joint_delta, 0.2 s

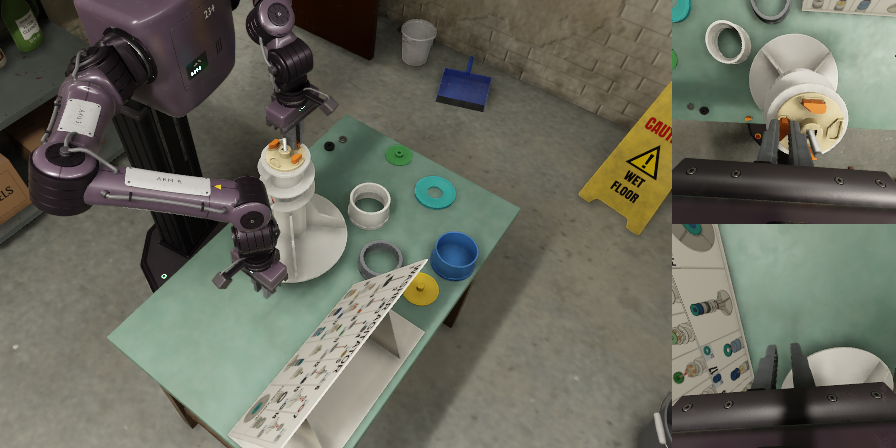R joints 113 56 -129 103 -69 8 53, 468 -318 873, 0 0 -100, -99 17 0, 15. L joints 146 -2 -122 103 -42 47 -171, 397 -60 1049, 0 0 -100, -17 -98 0, 10. Torso joints 698. Base. Camera 856 -755 1915, -26 52 -82, 88 48 2

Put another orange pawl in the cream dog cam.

L499501500500499500504515 B500500500
